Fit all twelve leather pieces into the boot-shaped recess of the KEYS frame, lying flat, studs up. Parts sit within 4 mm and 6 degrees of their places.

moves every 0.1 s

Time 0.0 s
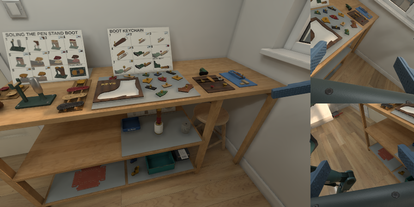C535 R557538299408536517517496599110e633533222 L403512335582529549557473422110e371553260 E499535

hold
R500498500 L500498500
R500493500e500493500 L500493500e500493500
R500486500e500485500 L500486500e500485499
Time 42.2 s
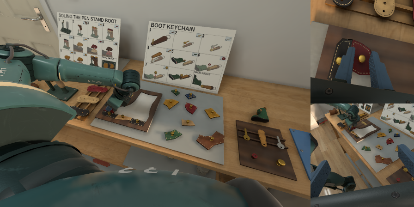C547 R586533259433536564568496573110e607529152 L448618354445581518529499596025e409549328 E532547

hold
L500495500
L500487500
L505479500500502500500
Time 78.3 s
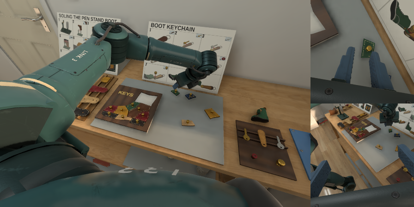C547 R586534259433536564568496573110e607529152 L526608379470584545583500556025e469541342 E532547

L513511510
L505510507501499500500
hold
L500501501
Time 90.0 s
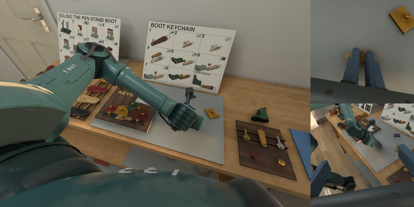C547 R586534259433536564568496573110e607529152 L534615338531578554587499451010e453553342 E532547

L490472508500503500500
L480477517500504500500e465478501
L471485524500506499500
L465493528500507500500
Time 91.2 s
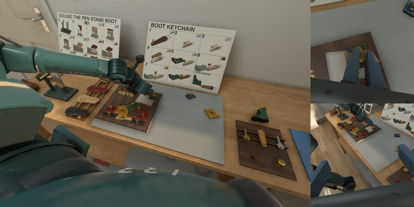C547 R586534259433536564568496573110e607529152 L494607370546577543570499428010e401540323 E532547

L476509519501505500500
L485511513501503500500
L492512506
L496507501500501501500
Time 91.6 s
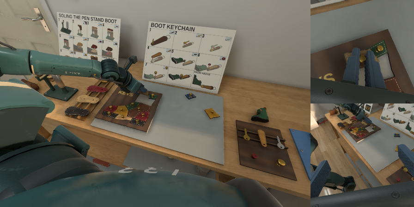C547 R586533259433536564568496573110e607529152 L486612376549577541566499424010e398540320 E532547

L499502500
hold
hold
hold
L501505500
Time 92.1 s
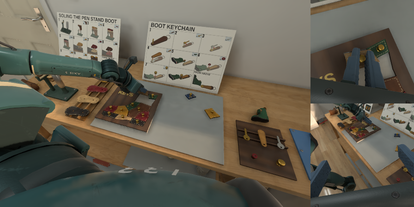C547 R586533259433536564568496573110e607529152 L486612376548577541565500424010e398540320 E532547

L502510500
L501511500
L500509500
L500507500
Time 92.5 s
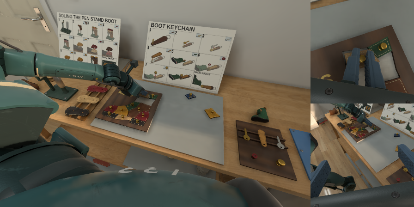C547 R586533259433536564568496573110e607529152 L487616376548577541565499424010e400541321 E532547

L500505501
L501504503
L501503505
hold
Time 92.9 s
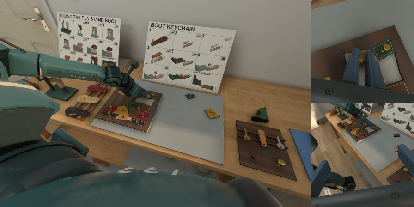C547 R586533259433536564568496573110e607529152 L487618377548577541565499424010e401541323 E532547

hold
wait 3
L500501501499500500515
hold
L501500501500500500500
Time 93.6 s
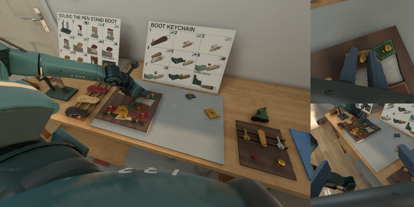C547 R586533259433536564568496573110e607529152 L487618377548578540565499424021e401541323 E532547

L501500500
L500495499
L500487499
L505479500500497500500
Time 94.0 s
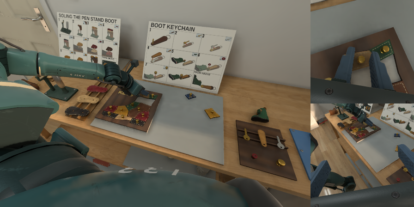C547 R586533259433536564568496573110e607529152 L487616377549577541565499424025e400541322 E532547

L512475499500492500500
L522478498500486500500
L531486497499480501500e529496524
L536494497499477501500
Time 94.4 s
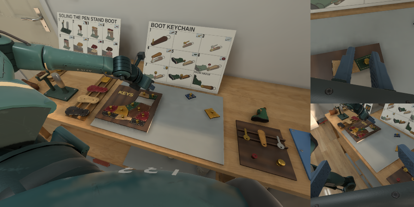C547 R586533259433536564568496573110e607529152 L496607376539578549579499439025e407540328 E532547

L537497498500476500500
L536500497500476500500
L535500496500477500500
L536501496499477500500e561503518
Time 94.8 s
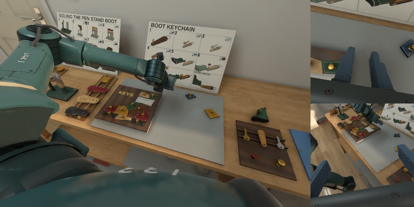C547 R586534259433536564568496573110e607529152 L512607375519578559596499470025e429542339 E532547

L536501496499476500500
L536500496500476500500
L535500495500477500500
L535501495499477500500
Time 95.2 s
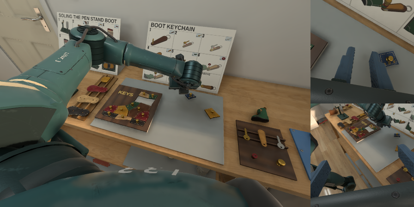C547 R586533259433536564568496573110e607529152 L528607374497579561600499507025e457544343 E532547

L536502495499477500500
L534503496500479500500
L529506497500482500500
L521508500500486499500
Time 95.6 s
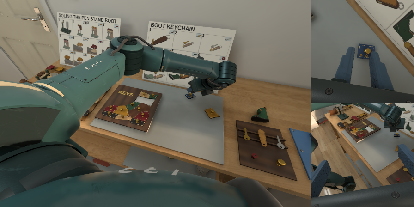C547 R586533259433536564568496573110e607529152 L543608372477580556592500538025e481548338 E532547

L511511503500491499500
L504509504500496500500
L501504502
hold
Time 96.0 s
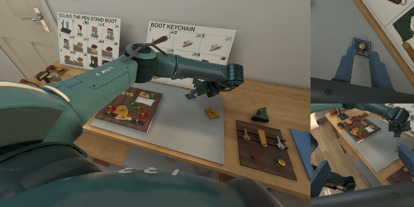C547 R586533259433536564568496573110e607529152 L546612373472580553589500546025e488551335 E532547

L500500500
hold
hold
L497509506
L494518512
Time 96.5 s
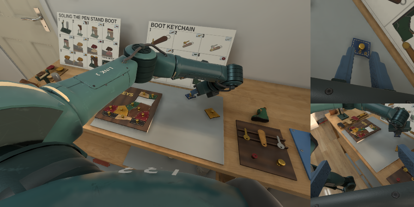C547 R586533259433536565568496573110e607529152 L545613374473580553589500546025e488552335 E532547

L493520513500499500500
L494516511
L497510507
L499505504
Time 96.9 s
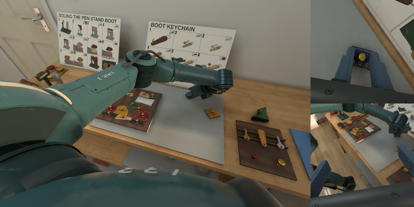C547 R586533259433536564568496573110e607529152 L543620379472580553588500547025e488555334 E532547

hold
hold
L500500500500500499475
hold
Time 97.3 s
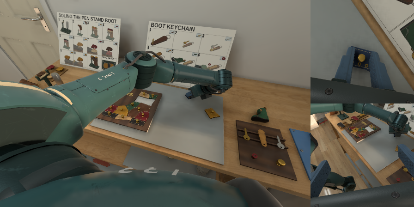C547 R586533259433536564568496573110e607529152 L543621379473580553588499547021e487555334 E532547

L499500500500500500500
L500500500
hold
hold
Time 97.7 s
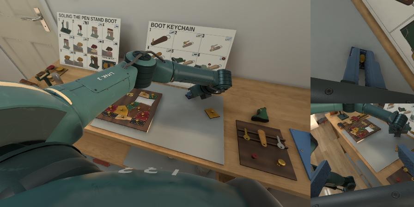C547 R586533259433536564568496573110e607529152 L543621379473580553588499547010e487555334 E532547

hold
L500491500
L499482500500501500500
L495475499500506500500
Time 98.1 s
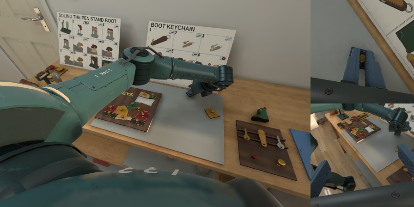C547 R586533259433536564568496573110e607529152 L542616379474580554589499545010e486553335 E532547

L489473499500513500500
L481478499500521500500
L476486499500527501500
L474494498500529501500e444484512
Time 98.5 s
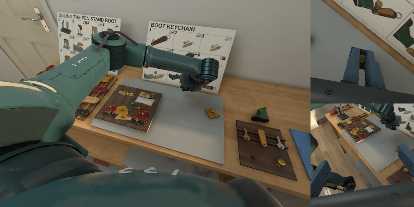C547 R586533259433536564568496573110e607529152 L534607378494580560599499512010e467546342 E532547

Re500498500 L474497497500530500500e443488507
L474499496499530500500e442493501
L474500496499530500500e443494496
L474502496500530501500e446494492
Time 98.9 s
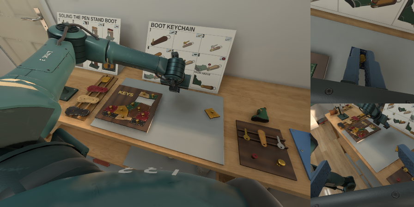C547 R586533259433536564568496573110e607529152 L522607376521580557594499466010e442542342 E532547

L475500497500530500500
L474501496500530500500
L474500496500530500500
L474501495499529500500
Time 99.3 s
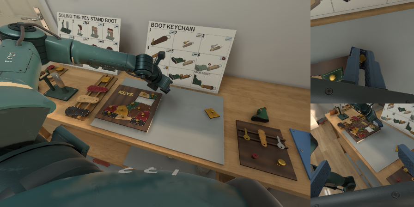C547 R586533259433536564568496573110e607529152 L511607374544580542570499428010e419540335 E532547

Re500499500 L475501495499529500500e468490482
Re500499500 L477500496500527500500e476490485
L479499496501525500500
L479501496501524500500
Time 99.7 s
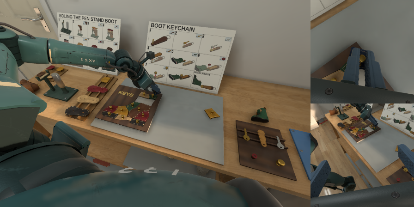C547 R586534259433536564568496573110e607529152 L501607372557579522537500407010e407537328 E532547

L478501496500525500500
Re500500500 L478500495500526500500e489510491
L476501494500528500500
L474503493500529500500
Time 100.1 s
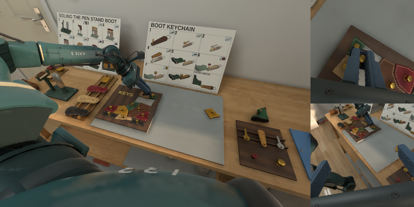C547 R586533259433536564568496573110e607529152 L490608370561579499498500400010e402540324 E532547

L477504494500527499500
L480507495500523500500
L486510497500517500500
L492511498500510500500
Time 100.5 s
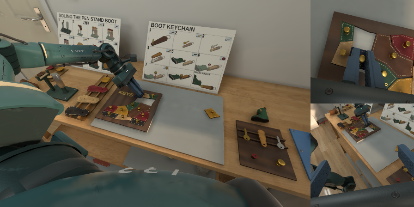C547 R586533259433536565568496573110e607529152 L482611368558579480468500405010e404542325 E532547

L496508499
L499503500500501500500
hold
hold
hold
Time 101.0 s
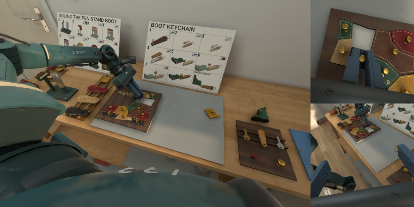C547 R586534259433536564568496573110e607529152 L482612368558579479466500406010e404543326 E532547

L500505500
L500509500500500501500
L500510500
L500508500
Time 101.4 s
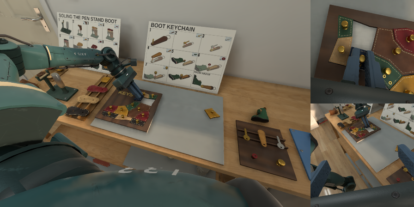C547 R586534259433536564568496573110e607529152 L482615368557579479466499406010e405544326 E532547

L500507500
L500505500
L500504501500499500500
L499503501
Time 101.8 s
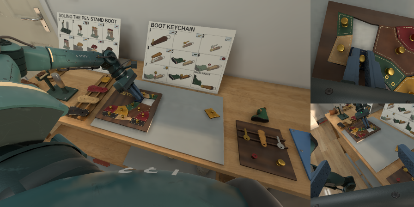C547 R586534259433536564568496573110e607529152 L482618368557579479466500406010e406544327 E532547

hold
hold
L500500500
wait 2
L500500500500500500515
hold
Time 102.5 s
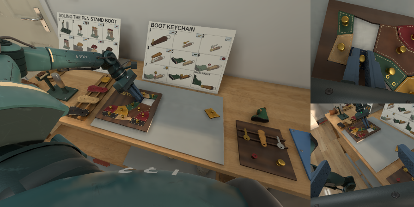C547 R586534259433536564568496573110e607529152 L482618368557579479467500406010e406544327 E532547

hold
hold
L500496500
L500487500
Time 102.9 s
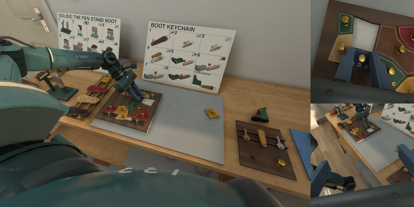C547 R586534259433536564568496573110e607529152 L482618368557579479467499406025e406544326 E532547

L505479499500499500500
L513474496500497500500
L525477492500493499500
L537486489500490499500
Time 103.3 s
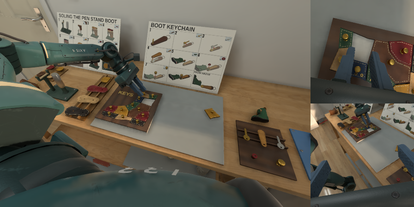C547 R586534259433536564568496573110e607529152 L486609367558579482470500405025e404542325 E532547

L545494487500488499500
L548498486500487499500e515495512
L547500486500487499500
L547500486500487499500
